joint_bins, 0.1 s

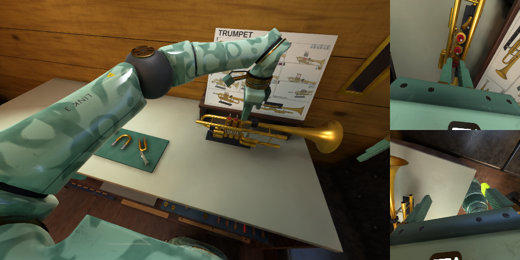R joints 90 79 -66 125 -130 133 -122, 361 -360 240, -1 0 -100, -87 -50 1, 110. L joints 104 -8 -94 51 -118 110 -67, 544 -59 197, 0 0 -100, 100 1 0, 14. Torso joints 329. Base. Head 15 48. Camera 146 20 523, 65 17 -74, 26 -97 0

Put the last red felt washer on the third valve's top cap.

128 128 128 128 128 128 128 255 127 128 128 128 128 127 129 22 128 128 128 128 128 128
